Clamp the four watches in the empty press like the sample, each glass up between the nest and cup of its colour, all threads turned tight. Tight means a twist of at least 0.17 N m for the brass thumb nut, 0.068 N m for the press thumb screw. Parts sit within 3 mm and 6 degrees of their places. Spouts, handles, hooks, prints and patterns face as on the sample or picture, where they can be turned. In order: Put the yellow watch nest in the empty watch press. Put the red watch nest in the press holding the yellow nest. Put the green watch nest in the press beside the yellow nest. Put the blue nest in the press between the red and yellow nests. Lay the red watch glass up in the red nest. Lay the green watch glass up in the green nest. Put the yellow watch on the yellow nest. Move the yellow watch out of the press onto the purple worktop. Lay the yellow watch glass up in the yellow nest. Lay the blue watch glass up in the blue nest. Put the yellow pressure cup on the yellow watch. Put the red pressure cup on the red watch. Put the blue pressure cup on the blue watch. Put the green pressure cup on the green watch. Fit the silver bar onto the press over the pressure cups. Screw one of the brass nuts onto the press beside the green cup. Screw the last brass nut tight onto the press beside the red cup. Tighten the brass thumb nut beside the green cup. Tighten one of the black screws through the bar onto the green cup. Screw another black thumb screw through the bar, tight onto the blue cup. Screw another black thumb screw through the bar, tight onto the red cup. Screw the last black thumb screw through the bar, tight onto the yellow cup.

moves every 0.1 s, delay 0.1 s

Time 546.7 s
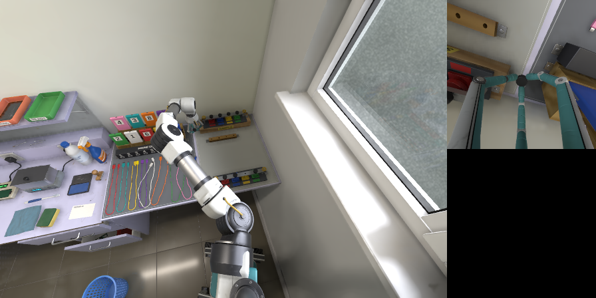C556 R451729444496598520400496499022t500484699i515509699m483510699e446621343 E416556

R558484441499507499500t500507498i490493496m509494497
R558493441499507499500
R558497441499507499500m509495497e508470485
R558498441498507499500e512471488
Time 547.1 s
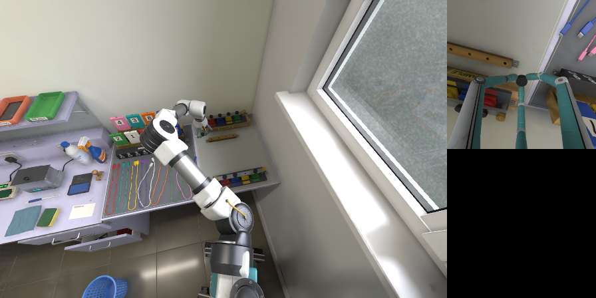C556 R468724427498598520400496507022t500484699i515509699m483509699e446607335 E416556

R558499441498507500500
R558499441499507500500
R558499441499507500500
R558499441499507499500
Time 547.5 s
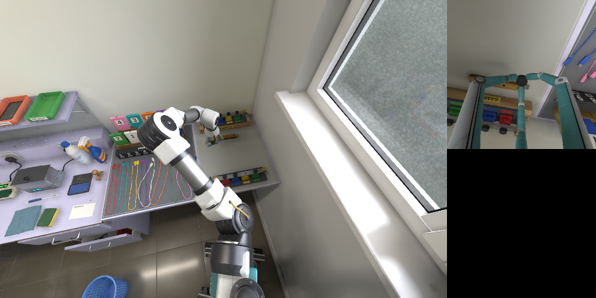C556 R487724409499598519401496515022t500484699i515509699m483509699e453596332 E416556

R558499441499507499500e526476500
R557499441499507499500e531476502
R557499440499507499500e536476504
R558500440498507499500e535481506
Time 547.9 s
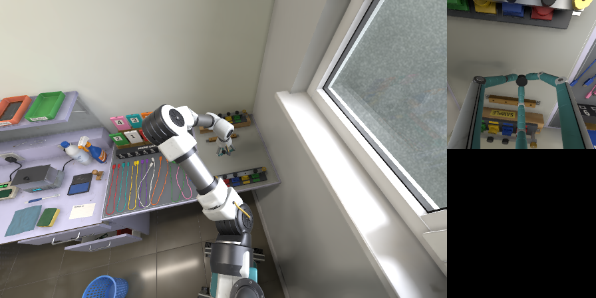C556 R504724391501598519402496522022t500484699i515509699m483509699e462587331 E416556

R557500440498507499500e523493510
R555500442499507499500e518500513
R552500446499507500500e515505517
R542501456499506500500e512508518
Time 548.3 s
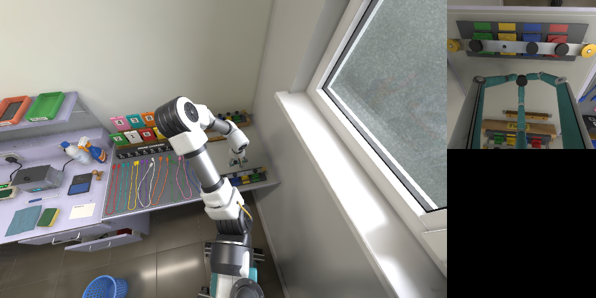C556 R522724374503598518404497529022t500484699i515509699m483509699e470584334 E416556

R532503467499505500500e511509518
R519504480e508508515
R510505489e506506512
R505503495500501500500
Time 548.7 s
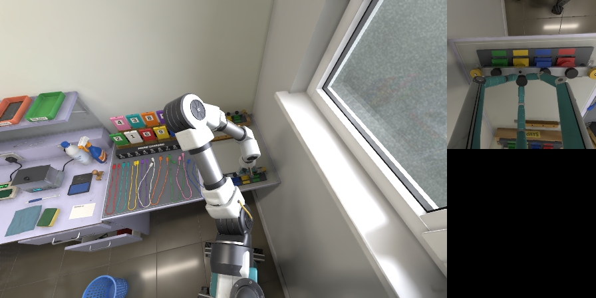C556 R531725364503599517406497534022t500484699i515509699m483509699e474585338 E416556

hold
R501500499
hold
hold
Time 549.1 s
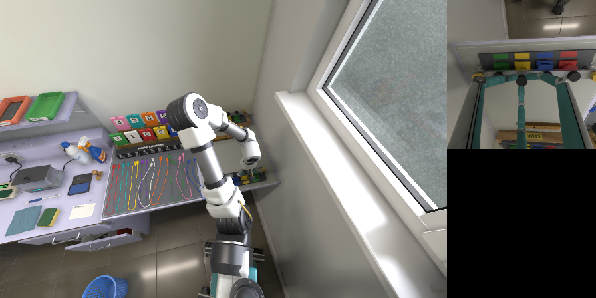C556 R532726363503599517406497535022t500484699i515509699m483509699e474585338 E416556

hold
hold
R501499499
hold
R501500500
hold
hold
R501499499
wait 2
R501501498
R501503498
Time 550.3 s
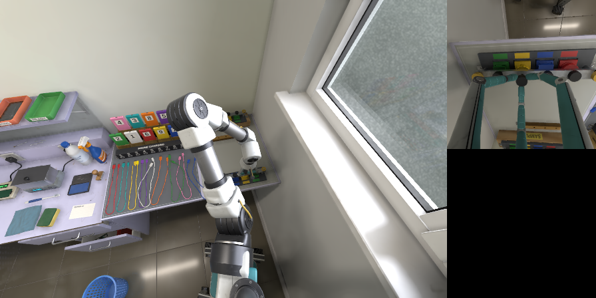C556 R532727364504598517406497535022t500484699i515509699m483509699e474586339 E416556

R501504498e498508508
R501504499e494511509
R501503499e490513509
R500503499e490513508
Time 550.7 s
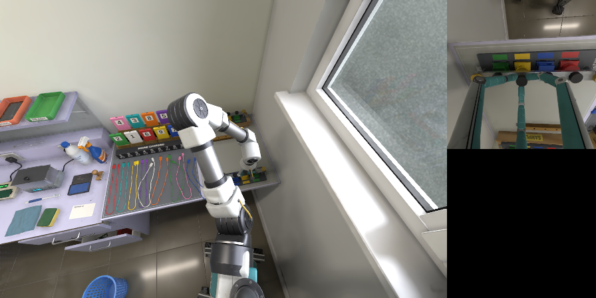C556 R532728363504599517406497535022t500484699i515509699m483509699e473587340 E416556

R501502499e493510507
hold
hold
hold
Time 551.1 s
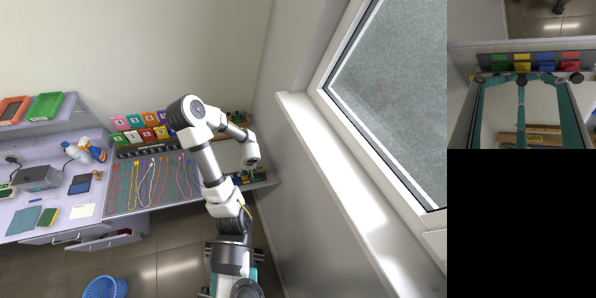C556 R532729363504599517406497535022t500484699i515509699m483509699e472589341 E416556

R501498499
R501497499
R501497498
hold
R501499497
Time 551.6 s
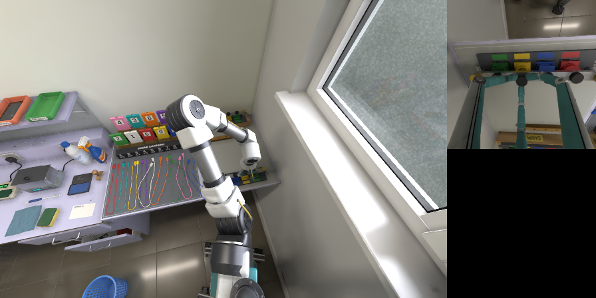C556 R532728363503599517406497535022t500484699i515509699m483509699e472589341 E416556

R501501498
hold
R501502498
hold
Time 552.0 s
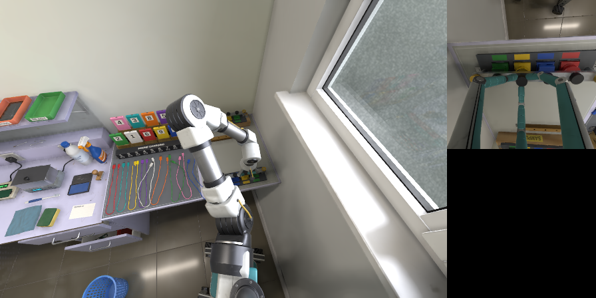C556 R532729363504598517406497535022t500484699i515509699m483509699e472589341 E416556

hold
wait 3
R501500499
Rt500506499i492495497m508497498
R501501499t500504499i493496498m506498499
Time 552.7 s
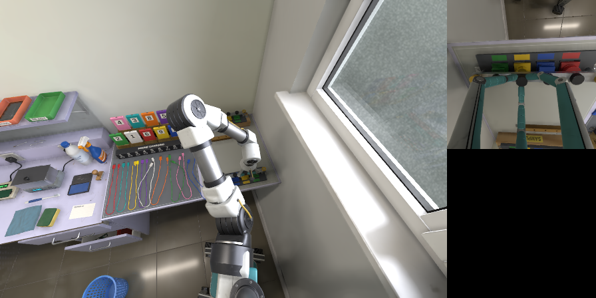C556 R532729363503598517406497535022t500484699i515509699m483509699e473589342 E416556

hold
Rm506497498
hold
hold
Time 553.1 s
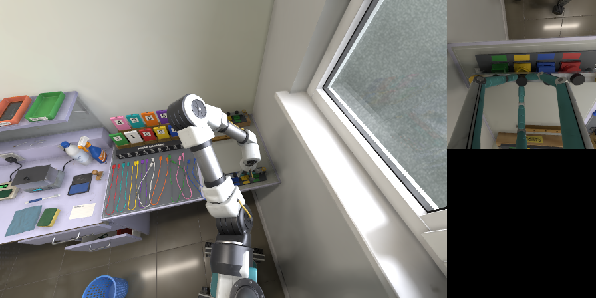C556 R532730363503599517406497535023t500484699i515509699m483510699e473590342 E416556

Rt500507498i490493496m509495497
R501500499i489493496m510495497
Rt500508498
R501501500i489493496m510494497
hold
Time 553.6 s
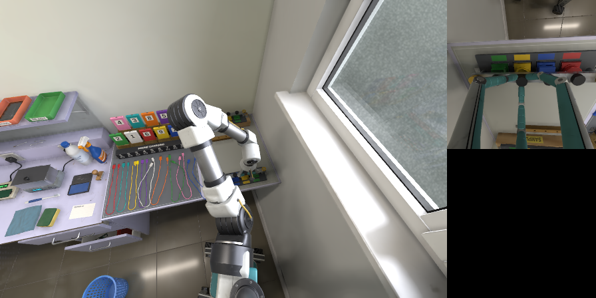C556 R532730363503599517406497535022t500484699i514509699m483510699e473590342 E416556

Rt500506498i492495497m508495497
Rt500502499i497498499m503499499
Rt500499500i501500500m500501500
Rt500499500i501501500m499501500
Rt500498500i501501500m498501500
Rt500498500i502501500m498501500
Rt500496500i503502500m497502500
Rt500497500m499501500
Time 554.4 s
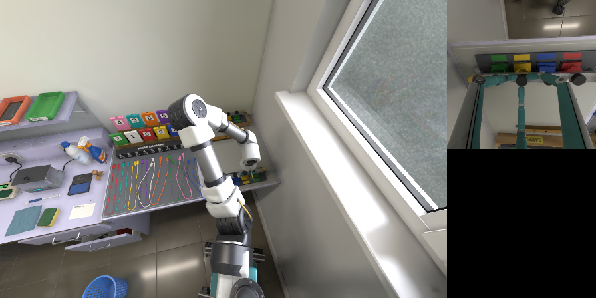C556 R532730364503599517406497535028t500481699i517510699m480511699e473590343 E416556

Rt500497500i502501500
Rt500498500
Rt500498500
R500499500497500501500i501500500
R500499501493500501500
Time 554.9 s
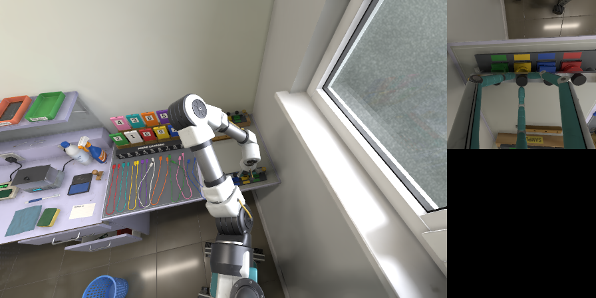C556 R532730364503599516406497535034t500477699i520511699m479512699e473590343 E416556

R501499502491500502500
R502498503490500502500
R501498502491500502500
R502498501492500502500
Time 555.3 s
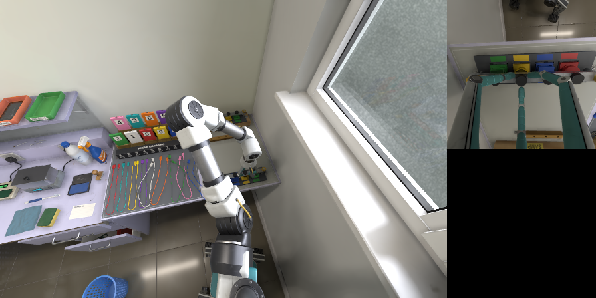C556 R532730364501600506406499535034t500476699i520511699m479512699e469594345 E416556

R501499500494500501500
R501499500496500501500
hold
hold
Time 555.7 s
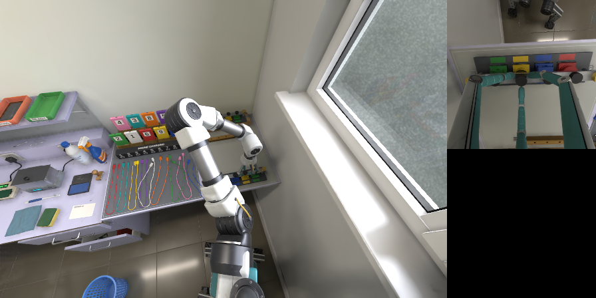C556 R532730364500600501406500535034t500476699i520511699m479512699e468597346 E416556

hold
Rt500502500i498499500m502499500
Rt500504500i496498500m504497500
Rt500504500
Rt500504500i496498500m504498500
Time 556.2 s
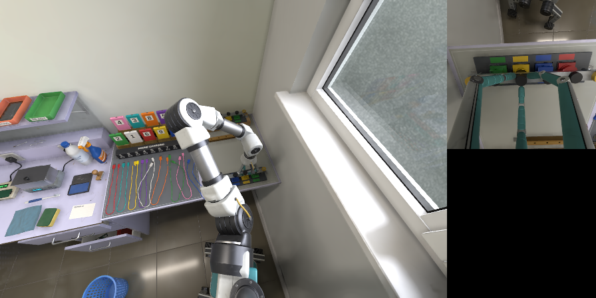C556 R532730364500600501406500535027t500480699i517510699m483510699e468597346 E416556

Rt500504500i496498500m504498500
Rt500505500i496498500m504498500
Rt500502499i497498499m503498499
Rt500506498i492495497m508495497
Rt500510496i487492494m513492494
Ri486492495m514492495
Rt500510497i487493495
Rm513493495
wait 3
R501499498
hold
R501500498500502500500
R501500499499512500500
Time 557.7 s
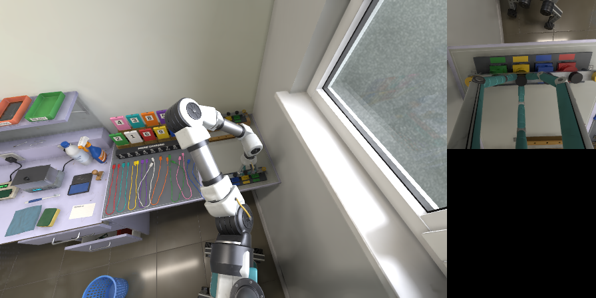C556 R532730364500600501406500535021t500483699i515508699m485508699e468597346 E416556

R501500499499526500500e493513506
R501499499500546500500
R501499499500563500500
R501499498501574500500e481527507
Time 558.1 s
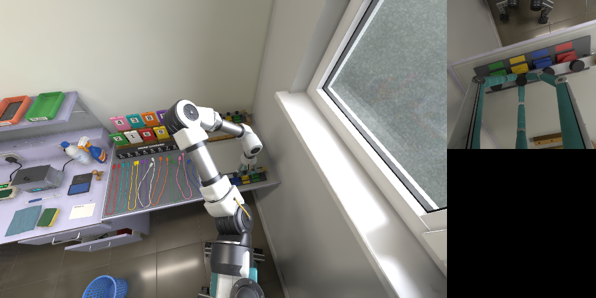C556 R532730364500600500427500569021t500483699i515508699m485509699e464601347 E416556

R501500499500579500500
R501500499501581501500
R501499499501582501500
R501499499501582501500e487525506
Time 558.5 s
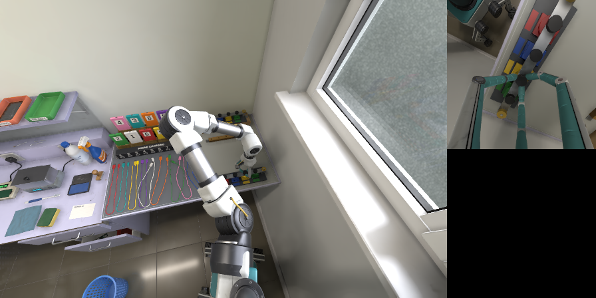C556 R532731364500600500504500600021t500483699i515509699m485509699e458609349 E416556

R501499499500582501500
R501499499500582501500
R501499499500583500500e490522504
R500499499500583500500
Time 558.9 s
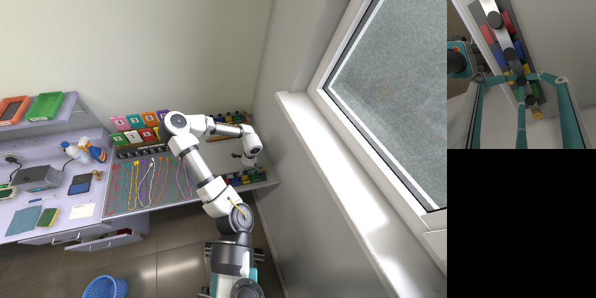C556 R532730364500600500580500560021t500483699i515508699m485509699e454616350 E416556

R500500499500582500500
R500500499501582500500
R501499499501582500500e495518503
R501499499501582501500
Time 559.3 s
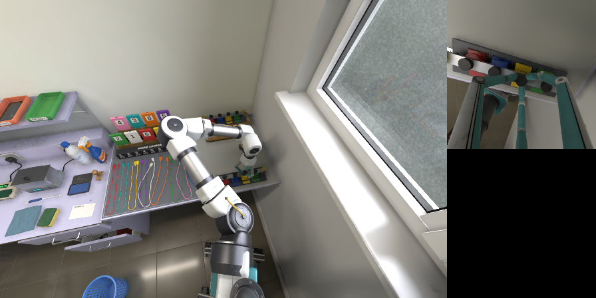C556 R532731364501600500597499476021t500483699i515509699m485509699e451622350 E416556

R501499499501582501500
R501499499500582501500
R500499499500583500500
R500500499500583500500e496512501
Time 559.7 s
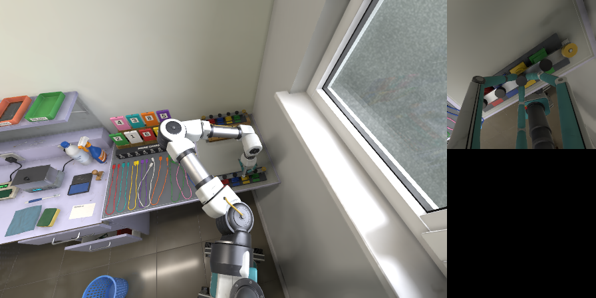C556 R532731364500600500543500410021t500483699i515509699m486509699e450627351 E416556

R501499499500583500500
R501499499500582501500
R501499499500580501500i485493495m512492496
R501499499500570500500
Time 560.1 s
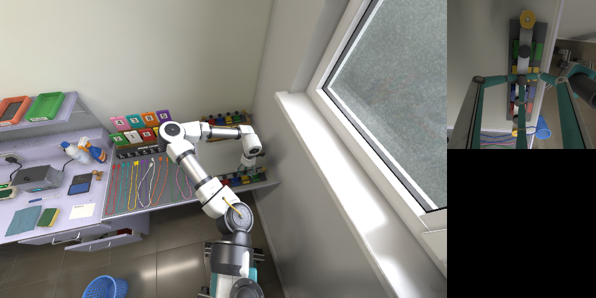C556 R532731364500600500458500409021t500483699i515508699m486509699e448630351 E416556

R501499499500556500500
R501499499500536500500
hold
R501499499500508500500
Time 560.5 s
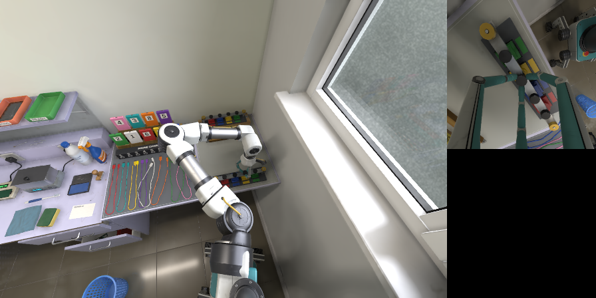C556 R532731364500600500420500440021t500483699i515509699m485509699e448632351 E416556

hold
hold
hold
R500499499501499500500t500507498i489495497m509494497
R500499499501496500500t500502499i496498499m503498499
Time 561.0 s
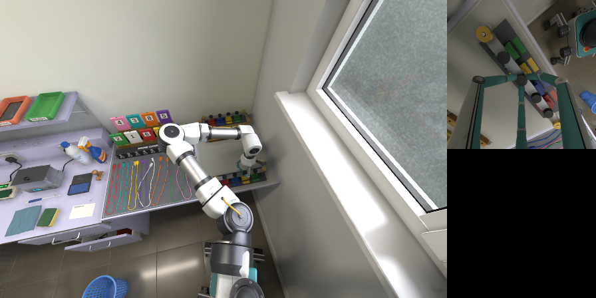C556 R532731364500600500419500442022t500483699i515509699m485509699e447632351 E416556

R500498499500487500500t500499500i501500500m499500500
R501498499500475500500t500499500i501501500m499501500
R501498499500456500500t500499500i502501500m499501500
R501498499500439500500t500498500i502501500m498502500e503491500
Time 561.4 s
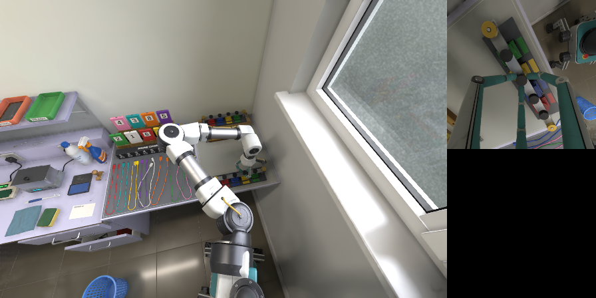C556 R532731364500600500434500425026t500481699i517510699m484509699e448632351 E416556

R501499498500428500500t500497500i502501500m497502500
R501499498500422500500i502501500
R501499498500420500500t500498500m498501500
R501499499500419500500i501501500
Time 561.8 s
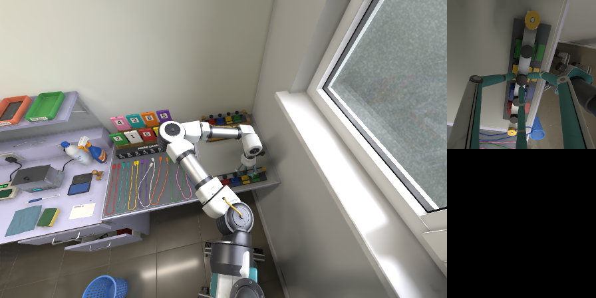C556 R532730364500600500507500400032t500478699i519511699m481511699e449628351 E416556

R501499499500419500500t500499500e506487500
R501499499500419500500m499500500
R501499499500419500500i501500500
R501499499500419500500
